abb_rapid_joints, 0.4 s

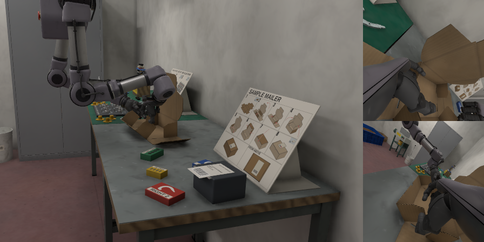R joints -4 -3 112 48 -107 -81, 334 -108 89, -2 20 -98, -9 97 21, 18, tips 16 23 108, 23 69 109, 5 44 74, -11 40 66, -27 38 59. L joints -18 11 103 79 -50 29, 376 119 89, 6 -99 -9, -89 -9 44, 49, tips 15 -3 125, 25 -91 125, 5 -44 74, -11 -40 66, -27 -38 60. Torso joints 581. Base. Camera -48 -1474 420, 36 91 -23, 93 -36 3
T_ROB_R: MoveAbsJ [-4.2,-3.2,112.0,48.0,-106.7,-80.5], vmax, fine, tool0;
T_ROB_R: g_MoveTo 17.8;
T_ROB_R: Set_thumb [15.7,23.5,108.2];
T_ROB_R: Set_index [22.9,69.1,109.1];
T_ROB_R: Set_middle [5.0,43.5,74.4];
T_ROB_R: Set_ring [-11.3,40.5,65.7];
T_ROB_R: Set_little [-27.1,37.9,59.4];
T_ROB_L: MoveAbsJ [-18.1,10.9,103.4,78.7,-50.1,29.1], vmax, fine, tool0;
T_ROB_L: g_MoveTo 49.2;
T_ROB_L: Set_thumb [15.0,-3.0,124.6];
T_ROB_L: Set_index [24.5,-90.8,125.4];
T_ROB_L: Set_middle [5.0,-43.6,74.1];
T_ROB_L: Set_ring [-11.3,-40.3,65.7];
T_ROB_L: Set_little [-27.1,-37.7,59.6];
Set_torso [581.4];
Set_base [0.0,0.0,0.0];

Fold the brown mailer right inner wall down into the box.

T_ROB_R: MoveAbsJ [-4.4,-3.3,108.8,47.0,-104.4,-83.2], vmax, fine, tool0;
T_ROB_R: g_MoveTo 17.6;
T_ROB_R: Set_thumb [15.6,23.0,108.0];
T_ROB_R: Set_index [22.8,69.0,109.8];
T_ROB_R: Set_middle [5.0,43.6,73.4];
T_ROB_R: Set_ring [-11.4,39.5,65.7];
T_ROB_R: Set_little [-27.2,37.6,59.1];
T_ROB_L: MoveAbsJ [-17.9,10.9,102.7,78.1,-50.8,30.2], vmax, fine, tool0;
T_ROB_L: g_MoveTo 55.2;
T_ROB_L: Set_thumb [14.4,-2.5,124.5];
T_ROB_L: Set_index [25.3,-103.3,122.8];
T_ROB_L: Set_middle [5.0,-43.6,74.2];
T_ROB_L: Set_ring [-11.4,-40.3,65.8];
T_ROB_L: Set_little [-27.1,-37.7,59.7];
